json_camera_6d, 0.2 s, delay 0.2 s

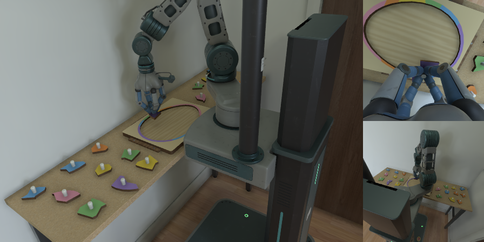R -114 -51 1193, 8 85 53, -91 28 -30, 7, tips 0 -12 157, 13 0 157, 0 14 157, -13 0 157. Base. Camera 1454, -8 -85 -52
{"arm": {"position": [-0.114, -0.051, 1.193], "rotation": [0.404, 0.456, -0.793, -0.911, 0.278, -0.304], "gripper": 0.007, "thumb": [0.000, -0.012, 0.157], "index": [0.013, 0.000, 0.157], "middle": [0.000, 0.014, 0.157], "ring": [-0.013, 0.000, 0.157]}, "base": [0.000, 0.000, 0.000]}

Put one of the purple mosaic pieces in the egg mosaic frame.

{"arm": {"position": [-0.140, -0.001, 1.151], "rotation": [0.519, 0.418, -0.746, -0.852, 0.331, -0.407], "gripper": 0.000, "thumb": [0.000, -0.005, 0.154], "index": [0.003, 0.000, 0.151], "middle": [0.000, 0.002, 0.151], "ring": [-0.003, 0.000, 0.151]}, "base": [0.000, 0.000, -0.001]}
